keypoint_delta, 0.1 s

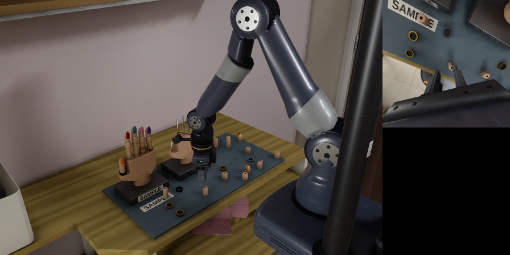R 17 671 949, 0 100 -1, 12 1 99, 32. Base. Camera 745, -1 45 89, 100 3 0

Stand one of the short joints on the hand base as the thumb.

R510511510505499502494499502 B500500500
